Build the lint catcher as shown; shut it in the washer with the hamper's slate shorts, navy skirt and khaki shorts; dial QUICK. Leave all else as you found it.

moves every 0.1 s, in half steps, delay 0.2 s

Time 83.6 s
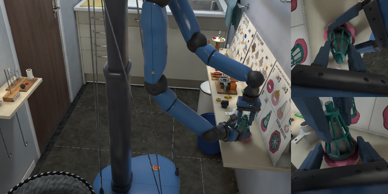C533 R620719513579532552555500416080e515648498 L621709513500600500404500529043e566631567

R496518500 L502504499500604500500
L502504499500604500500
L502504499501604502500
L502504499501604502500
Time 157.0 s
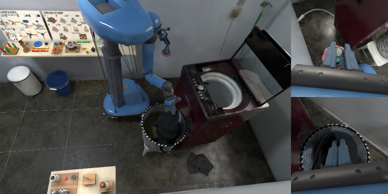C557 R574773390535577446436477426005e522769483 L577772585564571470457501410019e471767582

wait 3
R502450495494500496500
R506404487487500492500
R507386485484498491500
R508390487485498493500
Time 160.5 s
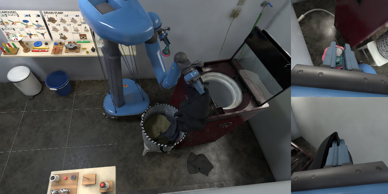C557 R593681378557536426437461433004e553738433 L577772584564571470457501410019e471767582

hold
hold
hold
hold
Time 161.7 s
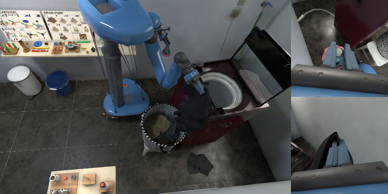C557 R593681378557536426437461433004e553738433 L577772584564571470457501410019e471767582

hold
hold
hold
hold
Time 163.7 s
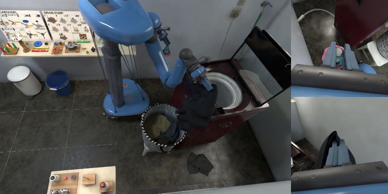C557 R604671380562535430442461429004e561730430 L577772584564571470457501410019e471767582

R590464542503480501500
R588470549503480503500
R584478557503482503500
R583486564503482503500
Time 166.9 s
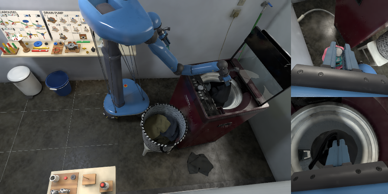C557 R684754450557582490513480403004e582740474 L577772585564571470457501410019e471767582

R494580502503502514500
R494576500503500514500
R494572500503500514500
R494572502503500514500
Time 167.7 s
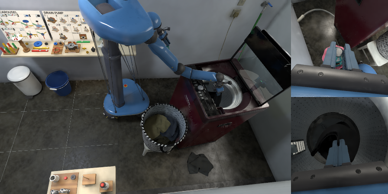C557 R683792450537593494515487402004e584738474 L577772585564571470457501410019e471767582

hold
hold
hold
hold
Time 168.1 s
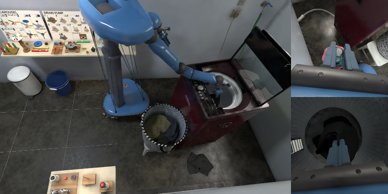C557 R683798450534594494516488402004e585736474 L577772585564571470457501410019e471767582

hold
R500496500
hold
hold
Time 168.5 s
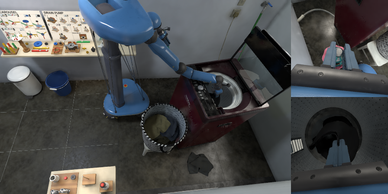C557 R682798450534594494516488402004e585736474 L577772585564571470457501410019e471767582

hold
hold
hold
hold
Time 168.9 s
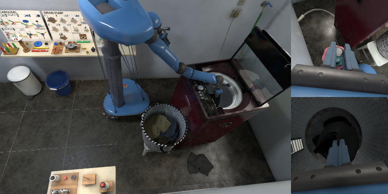C557 R683797450534594494516488402004e585736474 L577772585564571470457501410019e471767582

R500496500500500500540
R500498500500500500540
R500498500500500500540
R498498501501500502540
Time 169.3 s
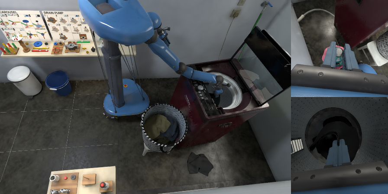C557 R683797450534594494516488402004e585736474 L577772585564571470457501410019e471767582

R498498501501500502540
R498500501502500499534
hold
R500500500500500500500
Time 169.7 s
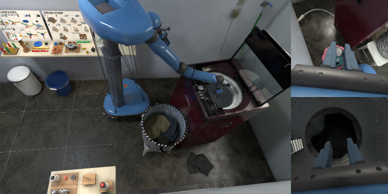C557 R683797450533594494516488402037e586735473 L577772585564571470457501410019e471767582

R500498500
hold
R500494500
R500460500500498494500
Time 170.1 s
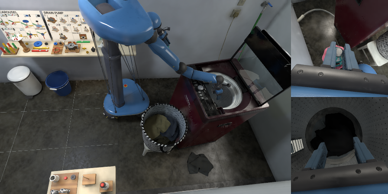C557 R683797450534594494516489402064e586736473 L577772585564571470457501410019e471767582

R502416499498498488500
R501396497496498484500
R501394497498498484503
R499394498498498482500
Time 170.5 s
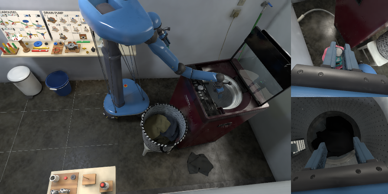C557 R683788450538592494516487402064e583739474 L577772585564571470457501410019e471767582

R497396497498498482504
R492396495497500480500
R488396491497500480505
R478406487496502482500
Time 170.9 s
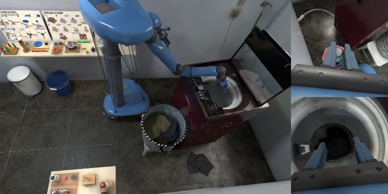C557 R683765450551586493516483403066e581741474 L577772585564571470457501410019e471767582

R465418479496504482504
R449432470497508486500
R437442461496510489503
R429450456497510491500
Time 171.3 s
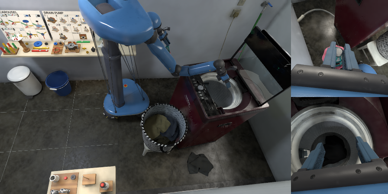C557 R678744447563577489511478403075e578744472 L577772585564571470457501410019e471767582

R422456449497512492504
R418460449495514493500
R418464449495514493503
R417474451499514496500
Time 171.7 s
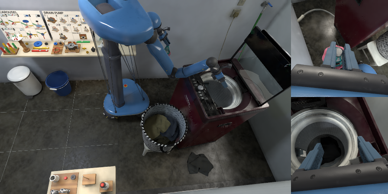C557 R662732437568572482501475403082e572748469 L577772585564571470457500410019e471767582

R417486451499516498500
R414502450499518498500
R414516450500518500504
R413526453501518504500
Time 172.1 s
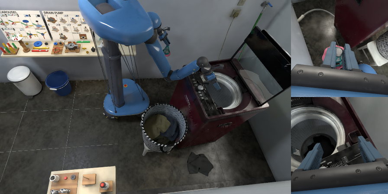C557 R644726427568568473489473404085e564752465 L577772585564571470457501410019e471767582

R413534453503520503500
R410538452503522503500
R411540453502522506504
R413542459502520506500
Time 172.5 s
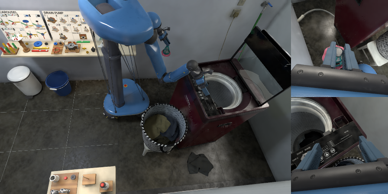C557 R624731416563569465476474406089e553758464 L577772585564571470457501410019e471767582

R417546464503518503500
R423554475505516502500
R428562483506516504500
R435572496506514504500
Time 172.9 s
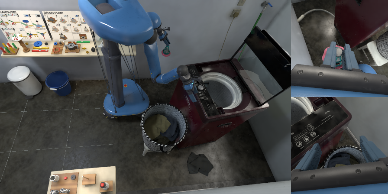C557 R605741407555571457463475411093e540763467 L577772585564571470457501410019e471767582

R440580505508510504500
R442584510508510504500
R443586512508510504500
R443588514508510504500
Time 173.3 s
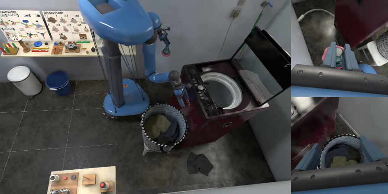C557 R590756406549575456455479413093e527768478 L577772585564571470457501410019e471767582

R443588514508508504500
R443586514508508504500
R450580514508508504500
R467550510505506502500
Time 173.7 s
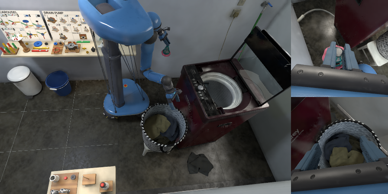C557 R577776409544579457449483416093e516769494 L577772585564571470457501410019e471767582

R488516502
hold
hold
R501506497502502499500
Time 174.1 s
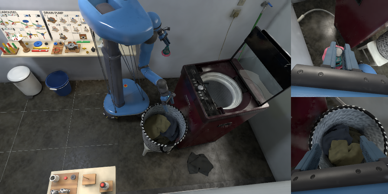C557 R570787411541581458446485417093e512768502 L577772585564571470457501410019e471767582

R499508498
hold
hold
hold
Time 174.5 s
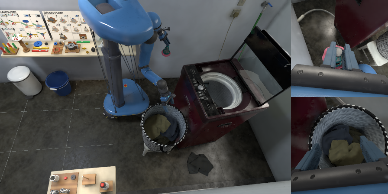C557 R570788411541581459445486417093e512769502 L577772585564571470457501410019e471767582

R511526471500500500460
R520554444500502500460
R516570443502506499460
R507576455504510499500
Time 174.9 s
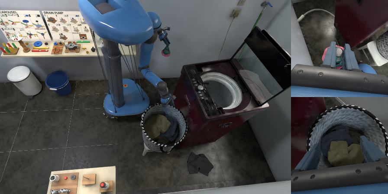C557 R571791408541581459445486417093e513769500 L577772585564571470457500410019e471767582

R499584473506514498460
R491590486508518497483
R485594495509522497500
R485596499509524497515
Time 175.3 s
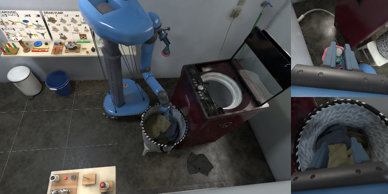C557 R573811398539582459438490422053e516769494 L577772584564571470457501410019e471767582

R484596502509524497500
R484596502509522497525
R484594502509522497500
R485592501508520497512
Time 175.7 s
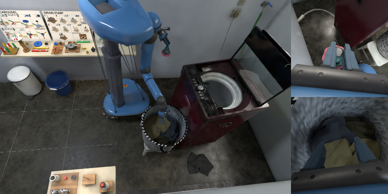C557 R570832397534585459425497434075e516769493 L577772585564571470457501410019e471767582

R489580500506516498500
R492570501504510499500
R496560499502504499500
R498552501
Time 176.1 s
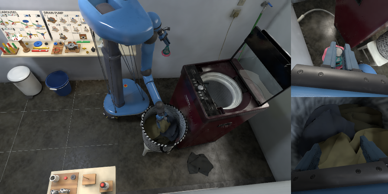C557 R567850398530586459417502444094e518769489 L577772585564571470457501410019e471767582

R500548500
R500548500
R500550500
R500546500
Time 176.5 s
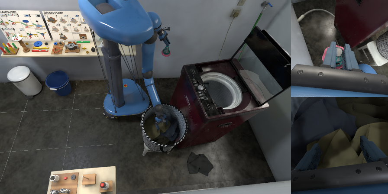C557 R567864397530586459416503445094e521769483 L577772585564571470457501410019e471767582

R498528501
hold
hold
R500500500500502500490
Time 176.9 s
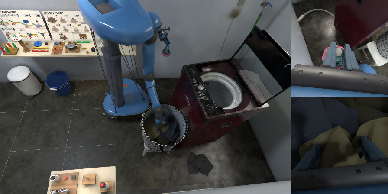C557 R567872397530586459416503445094e524768476 L577772585564571470457501410019e471767582

R500500500500502500490
R500500500500500500490
hold
R500500500500500500490
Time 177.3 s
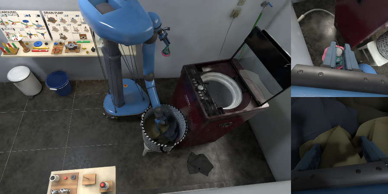C557 R567872397529586459416503446094e525768476 L577772585564571470457501410019e471767582

R500498500500500500490
R500498500500500500490
R500500500500500500490
R499500498500500500490
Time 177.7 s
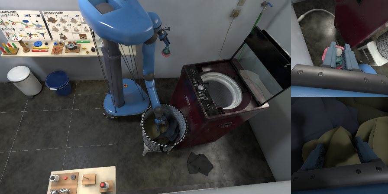C557 R567871398529586459416503445070e524768476 L577772585564571470457501410019e471767582

R499500498500500500490
R500500500500500500490
R500500500500500500490
R500500500500500500490
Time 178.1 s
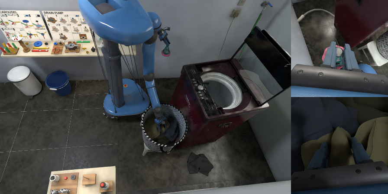C557 R567872397530586459416503445054e524768476 L577772585564571470457501410019e471767582

R500500500500500500490
R500500500500500500490
R500500500500500500490
R500500500500500500490
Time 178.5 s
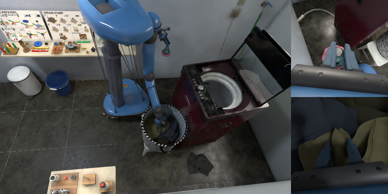C557 R567872397529586459416503445031e524768476 L577772585564571470457501410019e471767582

R500500500500500500490
R500500500500500500490
R500500500500500500492
R500500500500500500494
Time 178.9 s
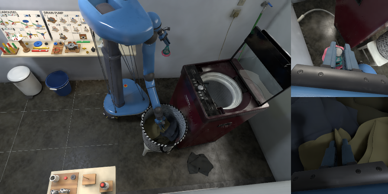C557 R567872397529586459416503445012e525768476 L577772585564571470457501410019e471767582

hold
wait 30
R500480500
R500458500
R498452501
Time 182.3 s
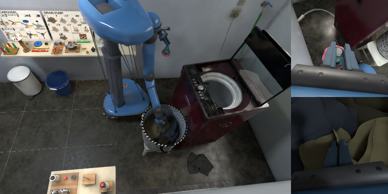C557 R567872397529586459416503445008e525768475 L577772585564571470457501410019e471767582

R500452500
R502450499
R501448497501498502500
R502440495501496504500
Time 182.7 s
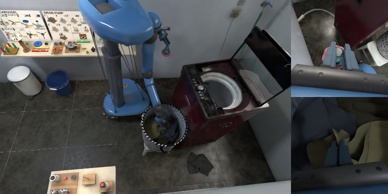C557 R566862398529586459416503445007e521769483 L577772585564571470457501410019e471767582

R505432492499494504500
R507426491499492504500
R505426492499490504500
R505426492500490506500
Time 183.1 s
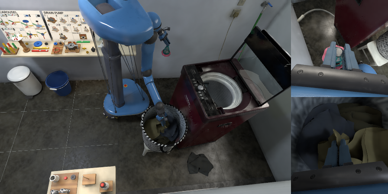C557 R567849397528587460418501443007e519769488 L577772585564571470457501410019e471767582

R505426492500490506500
R507424489498490507500
R507424489498492507500
R507426491499492504500
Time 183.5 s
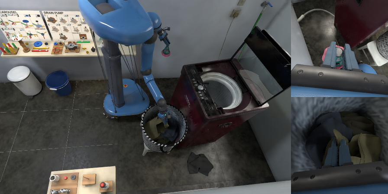C557 R568832395528588462422497437007e518769489 L577772585564571470457501410019e471767582

R505426492499490504500
R505424490500490506500
R505424490500492506500
R505426492500492506500
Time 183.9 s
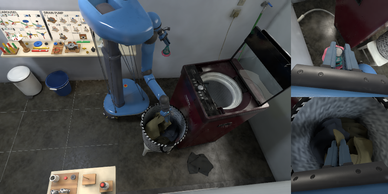C557 R570816393527589463427493432007e520769487 L577772585564571470457501410019e471767582

R505424492500490506500
R505424492500490506500
R505424490500492506500
R505426492500492506500
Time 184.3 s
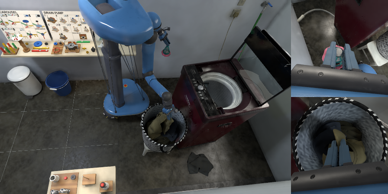C557 R571799391525590464432490427007e522769481 L577772585564571470457501410019e471767582

R505430492500490506500
R502456495
hold
R500498500
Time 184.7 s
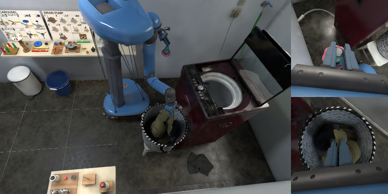C557 R572783389523591466438487423007e527767472 L577772585564571470457501410019e471767582

hold
hold
hold
hold
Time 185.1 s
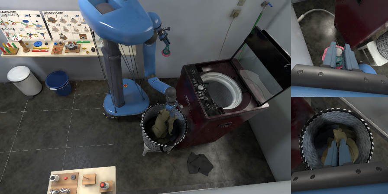C557 R572781389523591466439487422007e527766471 L577772585564571470457501410019e471767582

hold
hold
hold
hold
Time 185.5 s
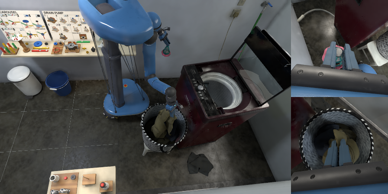C557 R572781389523591466439487422007e527766471 L577772585564571470457501410019e471767582

hold
hold
hold
hold
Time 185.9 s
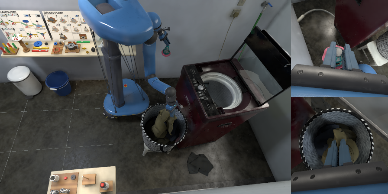C557 R572781389523591466439487422007e527766471 L577772585564571470457501410019e471767582

hold
hold
hold
hold
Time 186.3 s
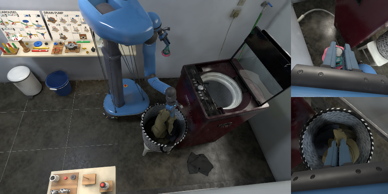C557 R572781389523591466439487422007e527766471 L577772585564571470457501410019e471767582

hold
hold
hold
hold
